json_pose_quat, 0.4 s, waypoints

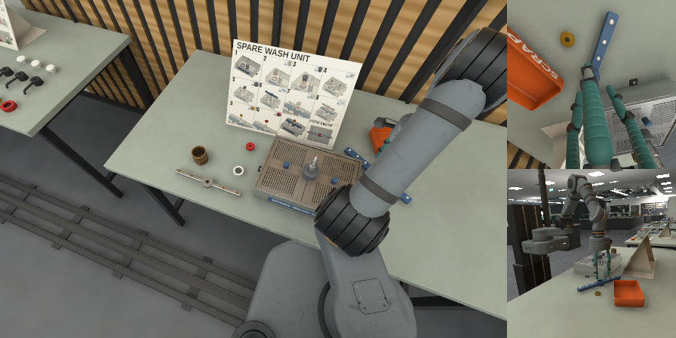R 532 -66 885, -1 1 -100, -86 -50 0, 66. Base. Camera 3 191 1579, 46 18 -87, 35 -94 0
{"arm": {"position": [0.532, -0.066, 0.885], "rotation": [0.001, -0.867, 0.498, 0.006], "gripper": 0.066}, "base": [0.000, 0.000, 0.000]}

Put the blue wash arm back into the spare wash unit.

{"arm": {"position": [0.534, -0.067, 0.866], "rotation": [0.000, -0.866, 0.501, 0.000]}}
